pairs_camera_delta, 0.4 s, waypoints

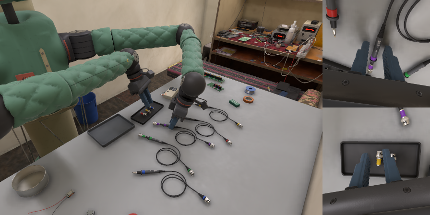R -56 -21 872, 37 82 43, -36 55 -75, 23. L 46 68 820, -32 72 61, -20 58 -79, 24. Camera 563, 2 -80 -60

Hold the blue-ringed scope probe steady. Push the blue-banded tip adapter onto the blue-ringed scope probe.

R: position x=-13 y=-19 z=+34 rotation rx=-0.2 ry=+4.1 rz=+3.1 grip=-4 | L: position x=-5 y=-16 z=-33 rotation rx=+0.4 ry=-0.6 rz=-0.7
